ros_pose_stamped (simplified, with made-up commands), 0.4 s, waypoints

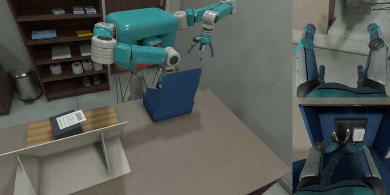R 427 -122 942, 0 0 -100, 84 55 0, 30, tips 0 -16 122, 7 0 116, 0 27 122, -3 0 115. L 301 252 1027, 0 0 -100, -72 -70 0, 126, tips 0 73 123, 72 0 123, 0 -73 123, -73 0 123. Base. Camera 954 -630 1531, -61 45 -65, 55 83 6
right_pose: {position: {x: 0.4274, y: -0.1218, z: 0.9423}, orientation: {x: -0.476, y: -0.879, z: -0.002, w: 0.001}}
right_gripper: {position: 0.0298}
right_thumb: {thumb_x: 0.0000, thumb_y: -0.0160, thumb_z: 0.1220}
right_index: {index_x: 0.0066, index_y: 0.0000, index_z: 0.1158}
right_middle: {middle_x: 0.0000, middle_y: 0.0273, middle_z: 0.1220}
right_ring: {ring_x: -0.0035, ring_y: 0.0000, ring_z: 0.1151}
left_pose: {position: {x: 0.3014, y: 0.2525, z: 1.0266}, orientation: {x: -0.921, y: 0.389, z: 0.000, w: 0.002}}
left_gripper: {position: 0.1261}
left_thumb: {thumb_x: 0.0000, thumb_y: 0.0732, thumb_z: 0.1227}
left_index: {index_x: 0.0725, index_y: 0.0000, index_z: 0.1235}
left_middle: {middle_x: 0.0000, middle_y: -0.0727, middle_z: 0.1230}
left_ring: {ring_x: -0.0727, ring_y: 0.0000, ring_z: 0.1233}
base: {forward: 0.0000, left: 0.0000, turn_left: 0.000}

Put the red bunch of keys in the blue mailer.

right_pose: {position: {x: 0.4274, y: -0.1218, z: 0.9023}, orientation: {x: -0.477, y: -0.879, z: -0.002, w: 0.001}}
right_gripper: {position: 0.0148}
right_thumb: {thumb_x: 0.0000, thumb_y: -0.0016, thumb_z: 0.1142}
right_index: {index_x: 0.0027, index_y: 0.0000, index_z: 0.1136}
right_middle: {middle_x: 0.0000, middle_y: 0.0064, middle_z: 0.1132}
right_ring: {ring_x: 0.0003, ring_y: 0.0000, ring_z: 0.1126}
left_pose: {position: {x: 0.3016, y: 0.2529, z: 1.0258}, orientation: {x: -0.923, y: 0.384, z: -0.001, w: 0.003}}
left_thumb: {thumb_x: 0.0000, thumb_y: 0.0727, thumb_z: 0.1226}
left_index: {index_x: 0.0737, index_y: 0.0000, index_z: 0.1231}
left_middle: {middle_x: 0.0000, middle_y: -0.0736, middle_z: 0.1229}
left_ring: {ring_x: -0.0724, ring_y: 0.0000, ring_z: 0.1234}
base: {forward: -0.0005, left: 0.0000, turn_left: -0.001}
